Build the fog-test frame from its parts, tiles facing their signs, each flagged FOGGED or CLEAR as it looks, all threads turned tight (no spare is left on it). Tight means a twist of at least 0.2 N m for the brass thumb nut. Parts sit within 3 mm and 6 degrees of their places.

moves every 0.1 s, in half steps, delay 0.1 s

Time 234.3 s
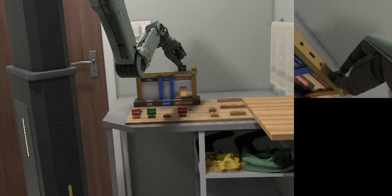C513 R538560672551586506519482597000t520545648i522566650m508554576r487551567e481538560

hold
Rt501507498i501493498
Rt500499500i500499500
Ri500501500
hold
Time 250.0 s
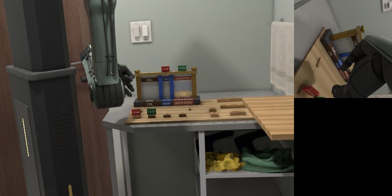C513 R474578623559581503515485598023t520527648i520585650m508552590r487548580e464553511

R508544488
R509528496
R506514500500500500500
R502508499
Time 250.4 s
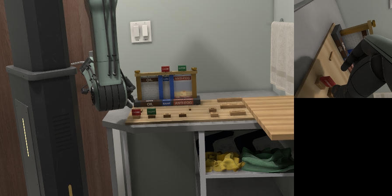C513 R475589619558581504515485598023t520527648i520585650m508552590r487548580e466553505

hold
hold
hold
R506510502t500503500i501496500
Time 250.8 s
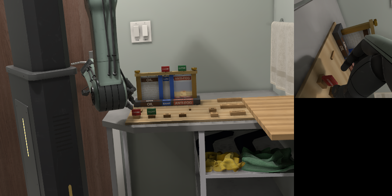C513 R475589619558581504515485598023t520527648i520585650m508552590r487548580e466553504

R510520501t500504500i501495500
R513526499
R514528502t500503500i500495500
R512526501t500503500i500495500
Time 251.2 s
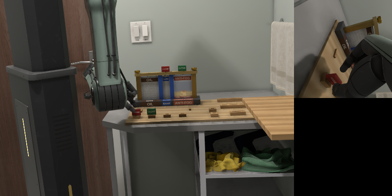C513 R478594620558581504515485598017t520531648i521581650m508552589r487548580e466553504

R510520501i500495500
R506510500t499503500i500495500
Rt499503500i500495500
Rt500503500i501495500
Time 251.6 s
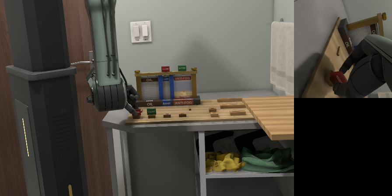C513 R480598620558581504515485598011t520534648i521575650m508552590r487548580e466553503

Rt500503500i501495500
Rt500504500i501495500
Ri500495500
Rt500504500i500495500
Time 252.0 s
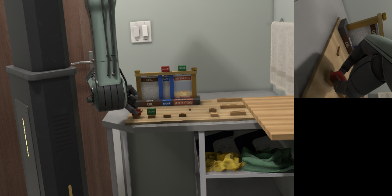C513 R480597620558581504515485598004t519538648i522569650m508552590r487548580e466553503

Rt500504500i500495500
Ri501495500
Rt500499500i500498499
Rt500504499i501493498m500500499r500500499
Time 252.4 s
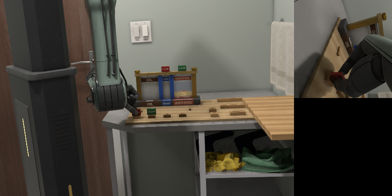C513 R479597620558581504515485598000t519541649i522565651m508552590r487548580e466553503

Rt501510497i502490496m500500496r500500497
Rt502516495i502489495r500500496
Ri502489495m500500496
R501500498i502490495m500500496r500500496
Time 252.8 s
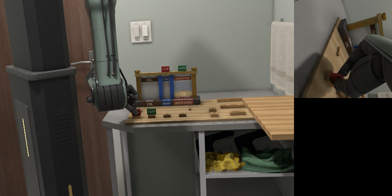C513 R480597620558581504515485598000t520540649i523561650m508552586r487548576e466553503

R501486498t502514496i502490496m500500496
R500468500t502515495i502489495m500500496r500500497
R499454502t502513496m500500496r500501497
R502446507
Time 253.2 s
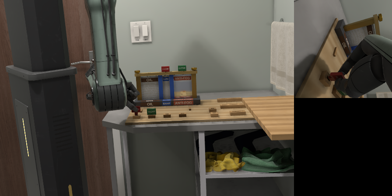C513 R480593620558581504515485598000t519542648i523564650m508553581r487548573e466553503

R506436522t502511497i502486495m500500497r500501497
R510430538
R515424552500502500500m500501497r500501497
R521418562
